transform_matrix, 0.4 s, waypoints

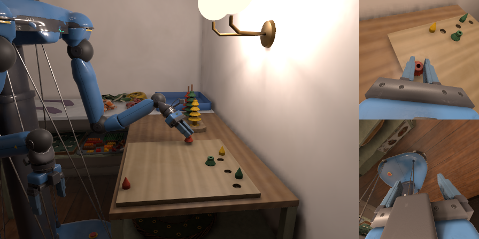R 202 -227 763, 0 0 -100, -8 -100 0, 94. L 586 263 870, 74 -19 -64, -25 -97 0, 24. Base. Camera 794 -829 1276, -22 93 -29, 97 23 1
right matrix: 0.996 -0.084 -0.003 0.202 -0.084 -0.996 -0.003 -0.227 -0.003 0.003 -1.000 0.763; gripper: 0.094
left matrix: 0.623 -0.246 0.743 0.586 -0.158 -0.969 -0.189 0.263 0.766 0.001 -0.642 0.870; gripper: 0.024
base: 0.000 0.000 0.000

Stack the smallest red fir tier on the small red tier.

left matrix: 0.622 -0.245 0.743 0.586 -0.157 -0.969 -0.188 0.263 0.767 0.000 -0.642 0.906; gripper: 0.000
